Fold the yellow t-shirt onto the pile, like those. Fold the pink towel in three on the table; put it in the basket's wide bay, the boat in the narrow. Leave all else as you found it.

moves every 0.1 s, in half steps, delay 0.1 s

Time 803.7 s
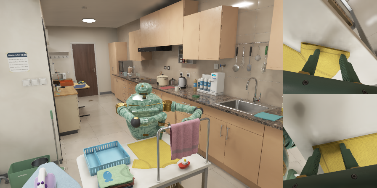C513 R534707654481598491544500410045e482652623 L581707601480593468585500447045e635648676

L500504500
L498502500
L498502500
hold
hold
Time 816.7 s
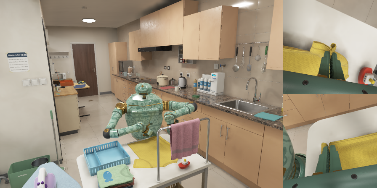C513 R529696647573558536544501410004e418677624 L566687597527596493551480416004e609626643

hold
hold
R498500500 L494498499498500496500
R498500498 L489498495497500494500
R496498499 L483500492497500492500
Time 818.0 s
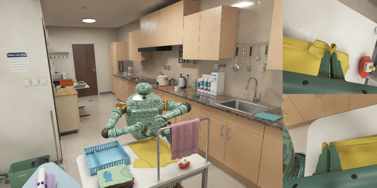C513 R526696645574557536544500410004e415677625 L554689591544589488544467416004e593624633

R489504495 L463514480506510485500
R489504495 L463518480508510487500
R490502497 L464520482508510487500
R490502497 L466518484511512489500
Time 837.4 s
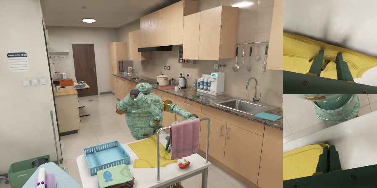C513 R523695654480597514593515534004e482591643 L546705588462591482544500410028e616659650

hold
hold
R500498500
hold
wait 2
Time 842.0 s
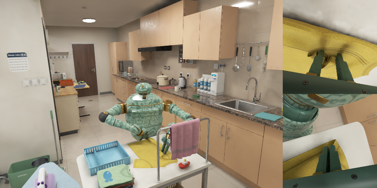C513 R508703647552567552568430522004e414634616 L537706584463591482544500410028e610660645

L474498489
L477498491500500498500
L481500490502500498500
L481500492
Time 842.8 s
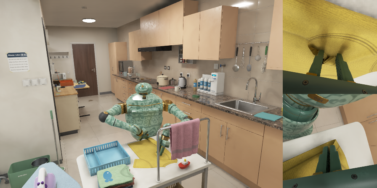C513 R508703647552567552568430522004e414634616 L529706580466593483544500410028e600659638

hold
hold
L496498499502500498505
L491498495503500494510
L489498491503500492500
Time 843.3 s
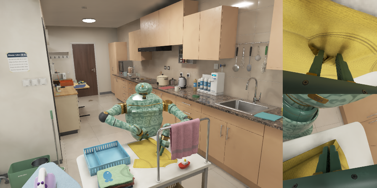C513 R508703647552567552568430522004e414634616 L528706579466593484544500410033e599659637

L487498490503500492505
L487498490503500492500
L486498488505500491504
L484496486505500489500
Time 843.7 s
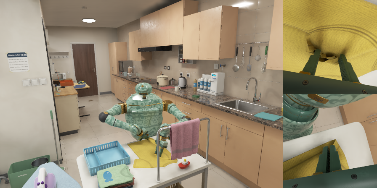C513 R508703647552567552568430522004e414634616 L526706577472595486544500410043e594656634

L482498486505498489505
L480500488505498489500
L480498488505500489503
L480498486504500487500
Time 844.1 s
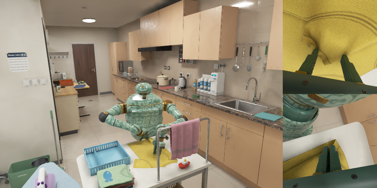C513 R508703647552567552568430522004e414634616 L522706574480597490545500411052e585653630

L482498486504500487500
L482498488505500489500
L482498488505500491500
L482498488503500492500
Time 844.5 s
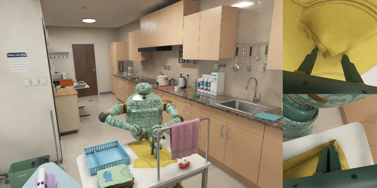C513 R508703647552567552568430522004e414634616 L518706571488599494545500410055e574651627

L485498490503500492500
L491500495501500494500
hold
L500498502
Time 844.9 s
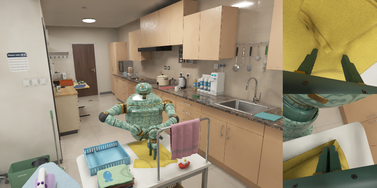C513 R508703647552567552568430522004e414634616 L515706569494600497544500410055e565649625

hold
R500500502500500500516
hold
L500498500
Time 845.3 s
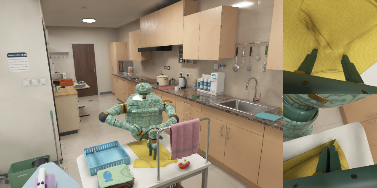C513 R508703647552567552568430522015e414634616 L515706569494600497544500410055e565649625

L500496500500500502500
R498498500 L498492502
L500490502498500502500
R496498500 L500486502498500502500
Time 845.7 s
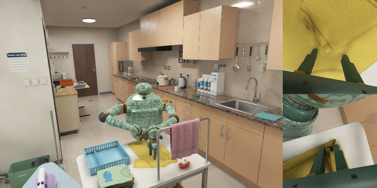C513 R508703647552567553568430522019e414634616 L515705569493600497544500410055e565649625

R494498499 L498482502498500502500
R494496499 L498480502498500502500
R489496495498500502500 L500476504499502504500
R483494492499500504500 L505472507499506504500
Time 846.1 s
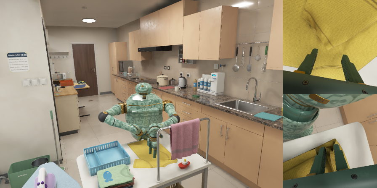C513 R507703647552567552568430522020e413634616 L515702569491600495544500410055e567647625

R474494487497500506500e481494508 L512466515499508504500
R468494484497500508500e473498511 L516460518499508504500
R465490480495500511500 L519458522500508502500
R465486478492502513500 L521458524500508502500
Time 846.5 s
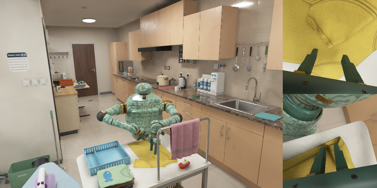C513 R502702644549571551571434523020e409633618 L517695571488599495540500408055e574645626

R471476475487504522500 L522460528500508502500
R478464470484506530500 L522460530500510500500
R486454466484508530500 L522462532500510500500
R487448463483508526500 L520466532502508500500
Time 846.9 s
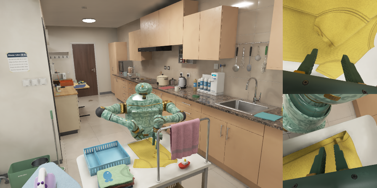C513 R495697638539581543581447526020e408622620 L521686577487599495534500406055e582641627

R492450467487506524500 L516470528502506500500
R495458474490504519500 L513476525502506500500
R496466480492502515500 L512480519500504500500
R498476486493502509500 L508486513
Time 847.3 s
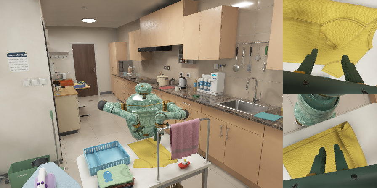C513 R493686631526591533590465526020e413609623 L525680582486599496529500404055e588637629

R499488494e509480507 L505492507
Re506490503
hold
hold
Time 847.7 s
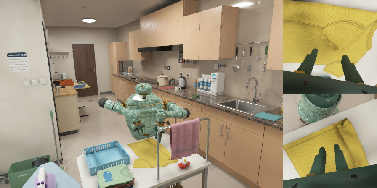C513 R493683629523593530591469526020e414605624 L526678584486599496529500404055e590636630

L498500502
B500496506
B500488517
B501480530
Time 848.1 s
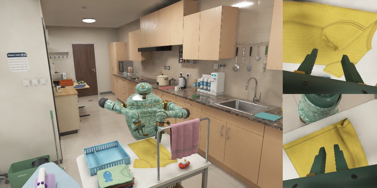C513 R493683629522593531591469527020e414605624 L527678584486599496530500405055e589636631

B501472541
B501465551
B502459561
B503455567
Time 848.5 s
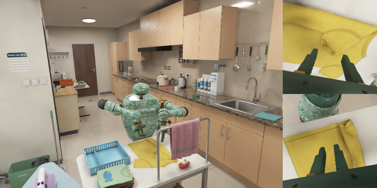C513 R493683627518593533587469539020e415605613 L532678587487599494542500409055e588636640

B503451573
B504448577
B504447578
B503446579
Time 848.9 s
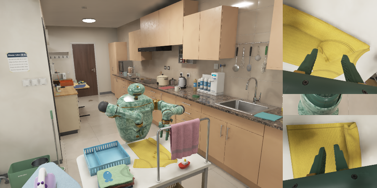C513 R494683623510593537576469557020e421605593 L541678593489599491561500421055e584636656

B503449575
B503454568
R502498501499500502500 B503457563
B502463554
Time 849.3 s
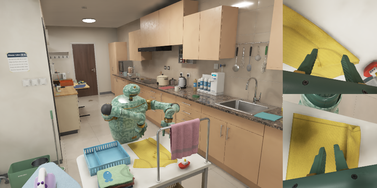C513 R495683620502592538562469572020e431605574 L547678601491599489577500436055e576636672

B501469545
R499500502 B500478533
B500486521
B500494509
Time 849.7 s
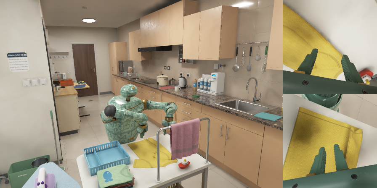C513 R496683618497593538553470579020e439605564 L550678605492599488584500446055e569636681

hold
hold
hold
hold
R498498489497504501511 L493500507499508497476
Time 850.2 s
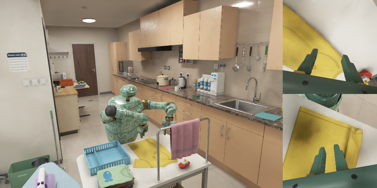C513 R496683618496593538552470580020e440605563 L551678606492599488584500446055e568636682

R497496476494510501500 L485500512499516497500
R494494469492512502500 L481498514499520497500
R493494467492512502500 L478500514499520497500
R496494463492514502500 L477500516501522496500
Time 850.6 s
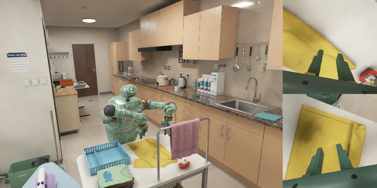C513 R495683614498594535557473578031e437604563 L548678608493599488579498439031e569636683

R494494462492516502500 L476500515501524496500
R493496459491516503500 L473502515499526494500
R493496459489516502500 L471504519499528494500
R495496458489518502500e477502494 L471502519501530496500
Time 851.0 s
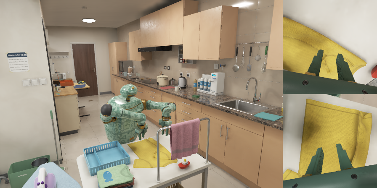C513 R494682605500596529566478572031e433602563 L543679611494599489567496426031e569637684

R491496456488518504500e477506492 L466502518501530496500
R492498454488518504500e481508492 L463504516499530494500
R492496454486520503500e480506494 L462506518499532494500
R492496454486522503500e480506494 L459506518499534494500
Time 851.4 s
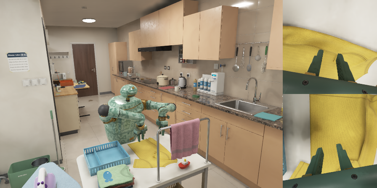C513 R493681596501598521575485564031e428603561 L536679614496599489548493413031e569638684

R492498454486522503500e482504495 L457506517499536494500
R492498454486520503500e483508493 L457508517500536493500
R492498454486522503500e486506496 L456510516500536493500
R491500456486522503500e488504497 L454508515499536494500
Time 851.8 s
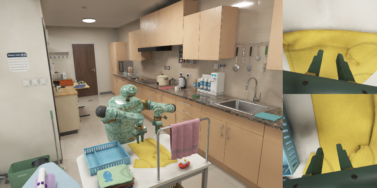C513 R491681585502599511585492553031e424604560 L527681618498599489523490403031e568640682

R490500457485522504500e489508495 L453508516501536496500
R492500458488522504500 L450510517501536496500
R492500458492520502500 L451510515501536496500
R491502460494518501500e486514493 L449510514502536497500
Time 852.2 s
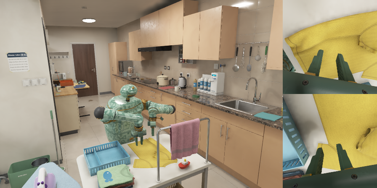C513 R489681576500600502593499538031e421606559 L517683621499599490496490401031e566643678

R491506460497516501500e483524489 L447514515504536498500
R492512461500514500500e485522490 L444516511504536498500
R491516463500514500500 L446518509504536498500
R491516467500516500500 L444518508502536497500
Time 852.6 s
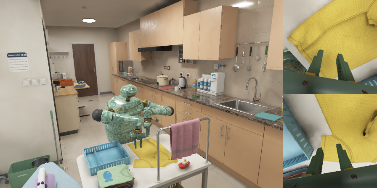C513 R487683567500600500597500526031e418610557 L506686624499600492469492405031e562645672

R491520467500516500500 L444520508503534499500
R492522468498514499500e491524492 L445520506503532499500e467528466
R493524471498514499500e491534489 L445520506503532499500
R492524473500514500500 L443522505501532498500
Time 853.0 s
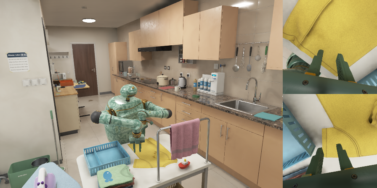C513 R486687560500600500599500515031e415614556 L494691626498600495446495416031e555649665

R493524474500512500500 L447522503502530497500
R495526475500512500500 L449522504504528498500
R494526477498512499500 L450520503503528499500
R492526480498512499500 L450520503500526500500
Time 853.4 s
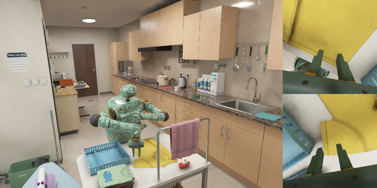C513 R484693554500600501600500505031e414619554 L483695626499600497428498431031e547654658

R492524483500510500500 L453520502501524498500
R494524484500510500500 L456518501501524498500
R496522485500510500500 L458518501503522499500e462526484
R496518485500508500500 L463516502502518501500
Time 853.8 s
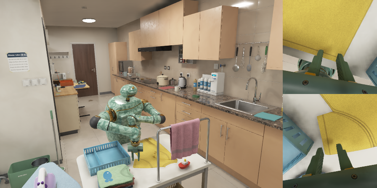C513 R483698549500600501600500497031e414622553 L472700627500600499416499446031e538658653

R496516488499506502500 L466514501500516500500
R497510493498504499500 L480508501500510500500
R498502499498502499500 L493502500500504500500
hold
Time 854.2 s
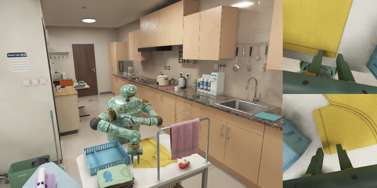C513 R482702547500600500600500492031e414624553 L466703627500600500410500456031e532662651

hold
R501504503 L502502501
R501510503 L502508501
R503514502 L500512500
